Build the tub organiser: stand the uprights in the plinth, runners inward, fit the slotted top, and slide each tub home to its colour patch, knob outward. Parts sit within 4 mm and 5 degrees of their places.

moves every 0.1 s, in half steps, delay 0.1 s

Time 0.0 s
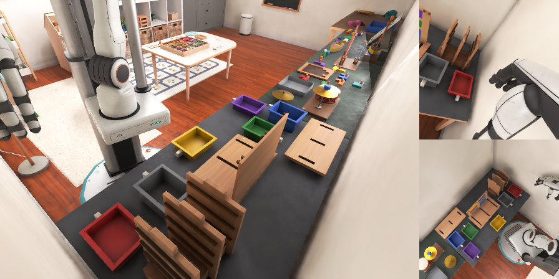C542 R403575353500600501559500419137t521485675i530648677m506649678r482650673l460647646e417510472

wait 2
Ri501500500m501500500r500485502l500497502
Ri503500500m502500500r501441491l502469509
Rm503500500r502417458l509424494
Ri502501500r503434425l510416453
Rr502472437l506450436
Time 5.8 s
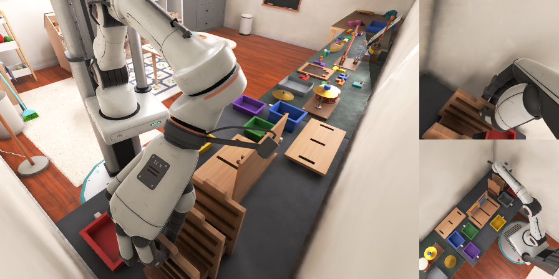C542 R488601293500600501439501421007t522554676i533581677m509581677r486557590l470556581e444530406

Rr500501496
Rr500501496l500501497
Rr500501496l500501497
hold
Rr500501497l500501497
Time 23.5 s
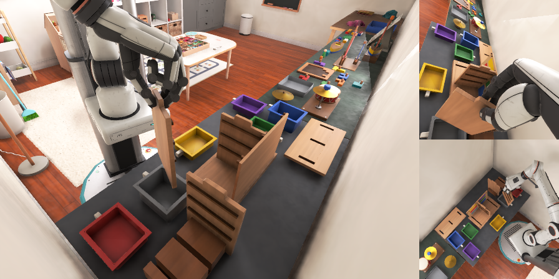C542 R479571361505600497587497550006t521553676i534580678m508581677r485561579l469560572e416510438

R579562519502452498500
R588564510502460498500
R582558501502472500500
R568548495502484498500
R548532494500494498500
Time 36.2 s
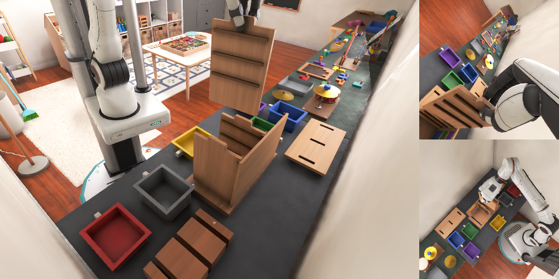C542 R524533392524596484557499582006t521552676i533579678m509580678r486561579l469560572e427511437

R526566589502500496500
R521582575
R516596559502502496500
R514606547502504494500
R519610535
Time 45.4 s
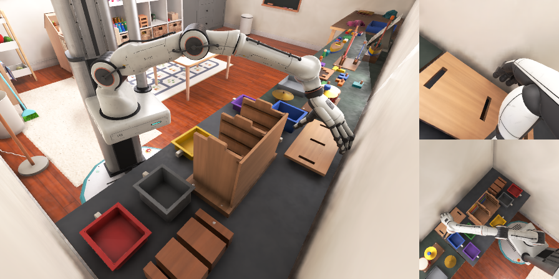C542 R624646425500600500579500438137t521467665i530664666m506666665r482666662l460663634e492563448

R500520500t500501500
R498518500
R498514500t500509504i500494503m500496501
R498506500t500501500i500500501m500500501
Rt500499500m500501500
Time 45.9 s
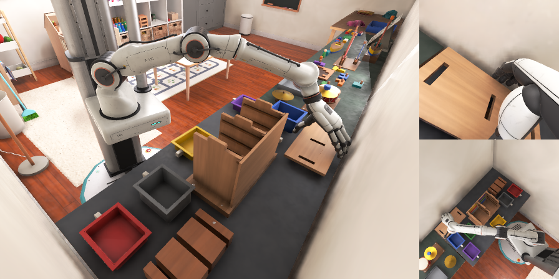C542 R624651425500600499579500438137t521471666i530661668m506663668r482666662l460662635e493566448

Ri500503499
Rt500500501i500497502m500497502r500498502l500497503
Rt500507505i500491506m500491506r500492506l500491507
Rt500512507i500487508m500488508r500487508l500488509
Rt500511506i500489506m500488507r500487507l500489508
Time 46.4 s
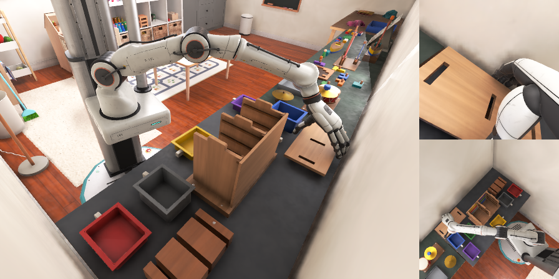C542 R624652425500600499579500438137t521472669i530660671m506659672r482660667l460656640e493566448

Rt500507504i500501499m500501499r500494503l500495503
Rt500505500i500494502m500499499r500499500l500497502
Rt500516503i500488504m500496500r500498500
Rt500526504i500481506m500490502r500496501
Rm500492501
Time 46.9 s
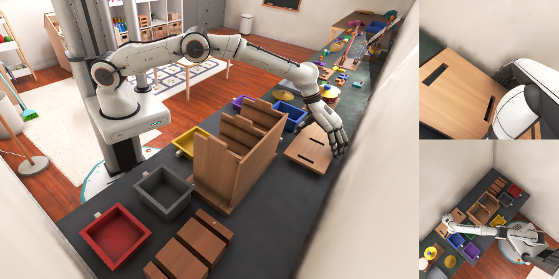C542 R624651425500600499579499438137t522478671i530656673m506655675r482654670l460647646e493566448

Rt499526505i499478507m500488503l500498501
hold
Rt498525504r501495501
hold
hold
R496492500t496524504i500476507r501496501
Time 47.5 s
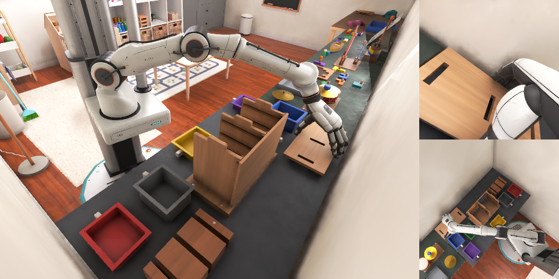C542 R624651425501600499579499438137t523480672i529657673m505655675r482655670l460645647e493565448

R496482500
R496460500
R496436500
R496410500
R492392498
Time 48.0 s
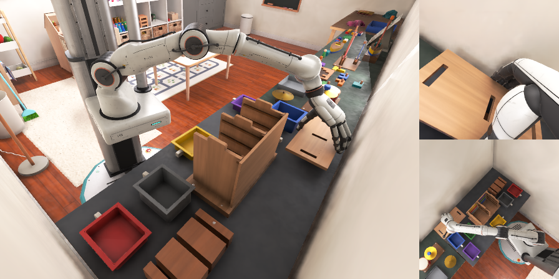C542 R624643425500600499579500438137t522480672i530656674m505655676r483655670l460645647e492563448

R488376496
R482378493
R478378491500498500500
R472378489
R461380484500498500500
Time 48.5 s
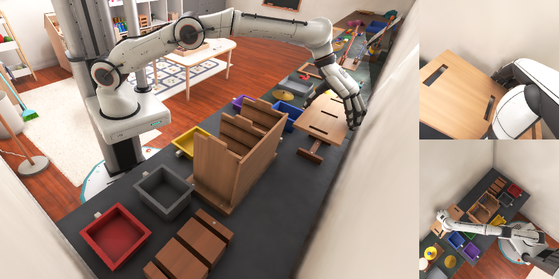C542 R621612423501600499579499439137t522480672i530656674m505655676r483656670l460645647e488554448

R451386480500496500500
R435402473500496502500
R421418467500494502500
R408438460500494500500
R400456458500494500500t496524503m501487502
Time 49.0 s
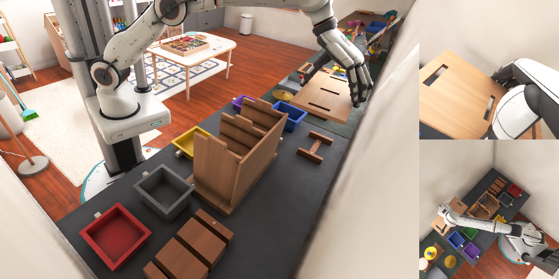C542 R605586416501600499582499442137t522480673i530657674m505656676r483656670l460645647e475536445

R394472458500496502500
R388476455500496502500
R386482457
R385492461500498502500
R385504465
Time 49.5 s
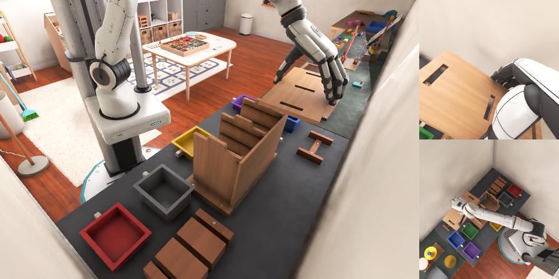C542 R576580404502600499584498445137t522481673i530657673m506656676r483656669l460645647e447516445

R383510465
R385516465502504504500t495522502i499475507m501485502r500493502
R389522465500508504500
R395530466500510502500
R407536468500510502500
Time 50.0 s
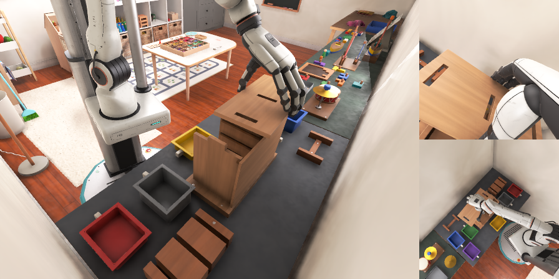C542 R546585394502600499582498443137t522481673i530658673m506657676r483657669l460645647e422509449

R431538475500510504500
R461538484
R484524493500502502500
hold
Rt495521502
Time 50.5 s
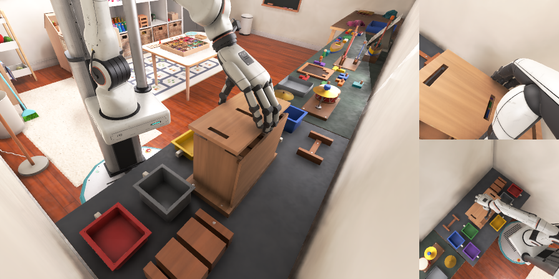C542 R534595389501600500579499439137t522481673i530658673m506657675r483657669l460645647e414508452

hold
hold
R498498498502500500500
R496502498504500498500
R496506498504500498500
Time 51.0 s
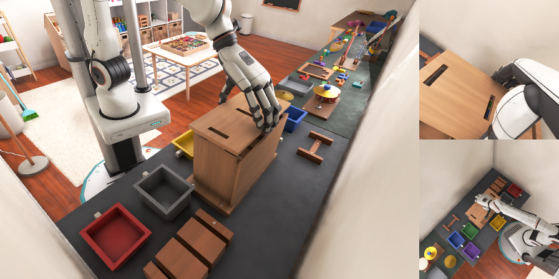C542 R534595389501600501579500439137t522481673i530658673m506657675r483657669l460645647e414508452

R496506500502500498500
R498506500
R498506500t494520502i500474508
R498506500
R498506500
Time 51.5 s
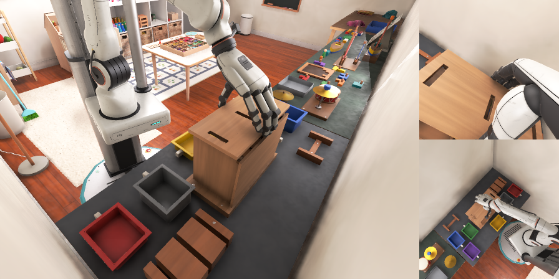C542 R534597389502600502579500439137t521481673i530658673m506657675r483657669l460645647e414508452

R496506502
R496506502
R498506500
R498506500
hold
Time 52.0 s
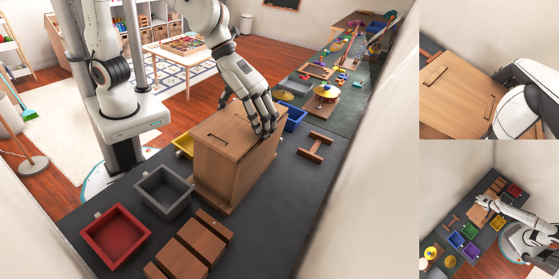C542 R534600389502600502579500439137t521481673i531658673m506657676r483657669l460645647e415508451

R496500500
hold
Rt496519502m501485502r500492502
R498502500t497516502i499478507m501487502r500493502
Rt498507501i500491503m500495501r500497501
R498500500t500499500i500501500m500501500r500501500
Rt500499499i500501499m500501499r500501499l500501499
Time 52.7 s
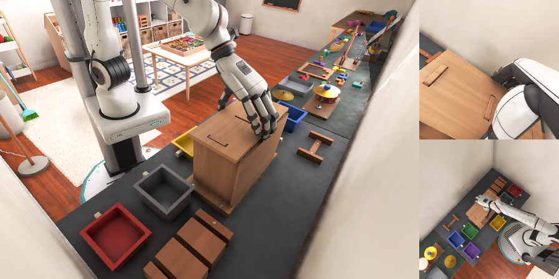C542 R534600389503600502579499439137t521480673i530658673m506657675r483657669l460645647e415508452

Rt500499499i500502499m500502499r500502498l500502498
Rt500499499i500502498m500502498r500503498l500504498
R498500500502500500500t500496497i500504497m500504497r500505497l500506497
Rt500494496m500505496l500508495
R498498500t500497498i499501499m500502498r500500499l500507495
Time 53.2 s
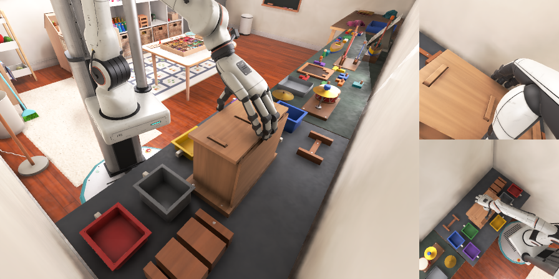C542 R534600389502600502579500439137t521475670i531662670m506661672r483662666l460651643e415508451

Ri499498500m500499500
R498496500t500499500i500499500m500499500r499500500l500504497
R498484500r500501500l500504497
R498468500
R498458500i500499500
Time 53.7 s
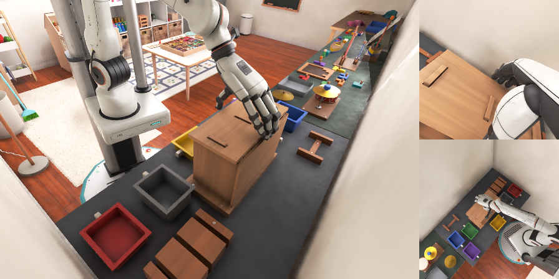C542 R534599389502600503579500439137t521472668i530661670m506662671r482662665l460657639e415508451

R498456500
R498470500
hold
hold
hold
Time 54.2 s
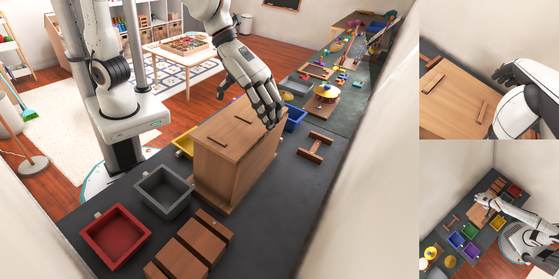C542 R534591389502600502579500439137t521472668i530660670m506662671r483662665l460658638e413508452

hold
Rm500499500
Rt500502502i497498502m499480502r500492502l500499500
Rt500506504i494494504m499445493r499452502l501478511
Rt500511506i493490506m502414460r501408472l506433510
Rt501512505i495490504m503430443r503413437l509406473
Rm504465448r504456435l507430438
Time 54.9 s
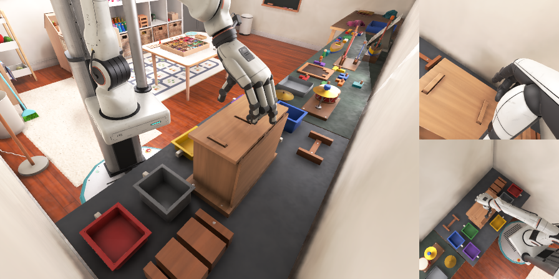C542 R534591389502600503579500439116t521480673i523652675m506581645r482581650l463604652e413508452

Rt500502501i499498501r502490467l505472446
Rr501499492
Rr500500497l501501492
Rr500500497l500502495
R490494492t500510501i500496501r500500494l500501496
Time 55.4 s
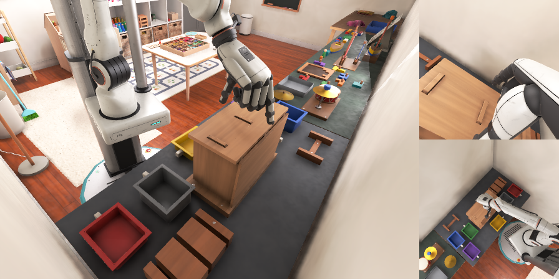C542 R534591389502600502579500439100t521484675i522649676m509562606r486557599l470555588e413508452

R475484471t500515502i500490502
R458472448502500498500t500515501i500489501
R447462432504502498500t500512500i500487500
R443462430504502498500t500511500i500488500
R450468442502502498500t500512500i500487500
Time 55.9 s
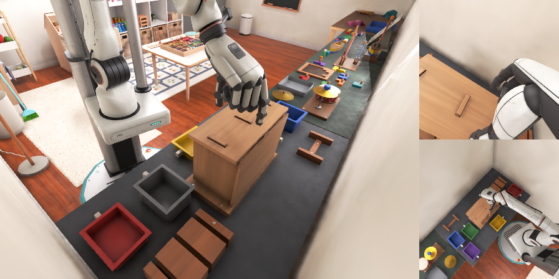C542 R525585377503600504579500438071t522504677i522632678m509562606r486557594l470556585e412508453

R464476458t500512500i500487500
R481488479t500510500i500488500
Rt500509500i500488500
Rt500509500i500488500
R500498502500500500500t500509500i500489500
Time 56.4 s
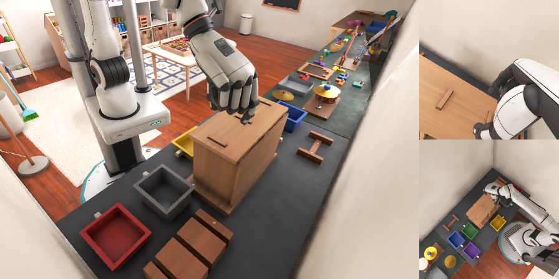C542 R519581369504600505578500438044t522521677i522611678m509562606r486557594l470556585e411508453

Rt500508500i500495500
Rt500503500i500497500
Rt500499500i499500500
Rt500505499i500492499m500500498r500500498l500500498 B499501500
Rt500502500i500499500m500500499r500500499l500500499 B494505500
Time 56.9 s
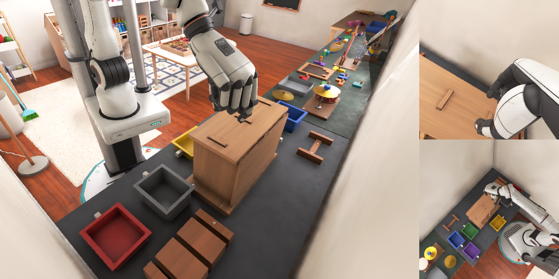C542 R519581369504600505578500438033t521529677i522603678m509562606r486557594l470556585e411508453

Rt500509499i500493499m500500498r500500498l501500498 B486511500
R498498504t500499500i500502500m500500501r500500501l501500501 B477518500
B469524501
B462529501
B456534501
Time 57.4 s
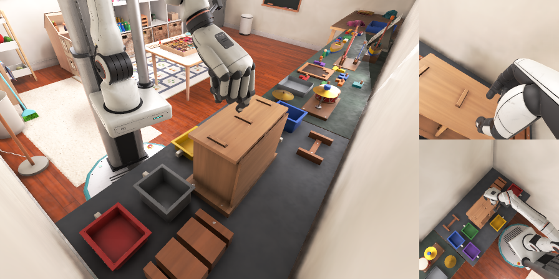C542 R520581383504600506578500438028t521532676i522601678m509562605r486557594l470556585e412508464

Ri499501500 B453537500
B449540501
B447541501
B446542501
B448540500
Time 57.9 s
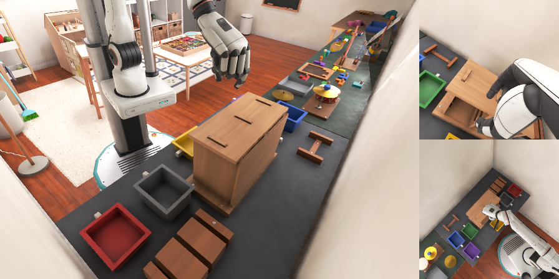C542 R521581418504600505578500438030t521531676i521602678m509562605r486557594l470556585e413508497

B451538501
B454536501
B458533501
B464528500
B471522500
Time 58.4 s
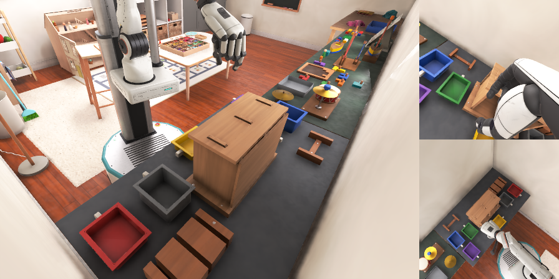C542 R522581451504600505579500438030t521531676i521602678m509562605r486557594l470556585e414508531

B479517500
B488510500
hold
hold
hold
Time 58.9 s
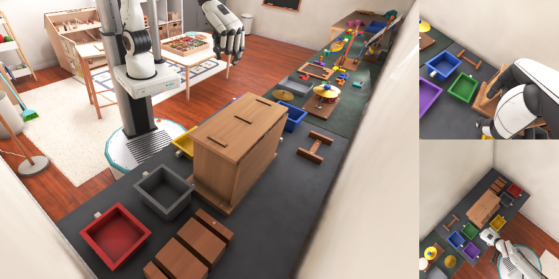C542 R523581461504600505579500438030t521531676i521602678m509562605r486557594l470556585e414508543

hold
hold
hold
R496502496
R481520477
R466540457502500498500
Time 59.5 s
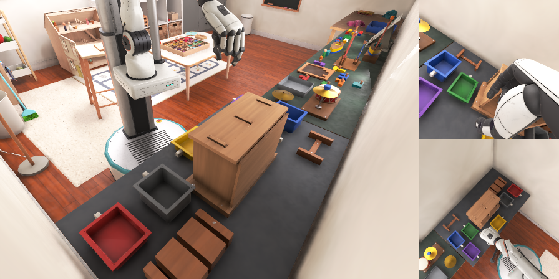C542 R522582460504600505579500438030t521531676i521602678m509562605r486557594l470556585e414508543

R451558436
R441568426502502498500
R439570421502504498500
R439574419502504498500
R441572422502502498500
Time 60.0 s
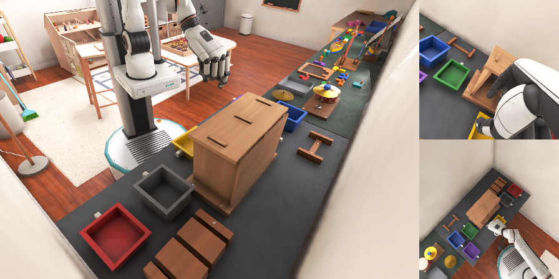C542 R509599441506599508578501437030t521531676i521602678m509562605r486557594l470556585e418509537

R439574421502502498500
R437574419504502498500
R439574421504504498500
R439574421502504498500
R441570424500502498500
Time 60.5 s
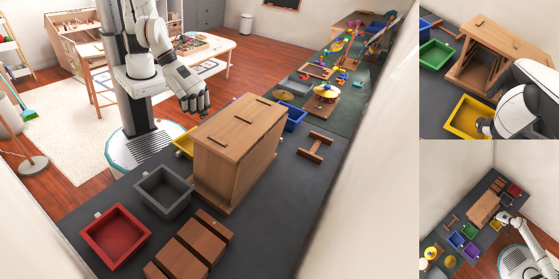C542 R493619419508599513577502436030t521531676i521602678m509562605r486557594l470556585e424513518

R443570424500502498500
R447570428500502498500
R458566444
R473554465498502500500
R489530484498502500500
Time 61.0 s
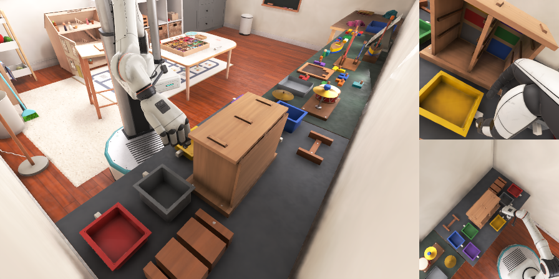C542 R479640400510598515576502435030t521531676i521602678m509562605r486557594l470556585e424524495

R498506496
hold
hold
hold
R500498502
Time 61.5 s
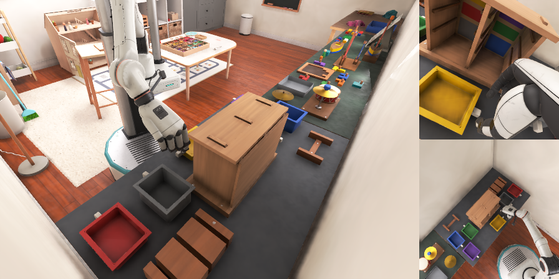C542 R479641400510598514576502435030t521531676i521602678m509562605r486557594l470556585e424524494

hold
R502498502
hold
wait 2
R502518508
R504536512500502498500t500502500i500499500
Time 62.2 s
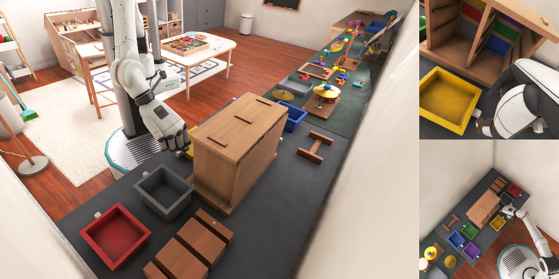C542 R480641400510598514576501435030t521531676i521602678m509562605r486557594l470556585e424524495

R506544512t500508500i500493500
R504536508t500511500i500490500
R502530508t500511500i500489500
R502524504t500510500i501489500
Rt500510500i501489500
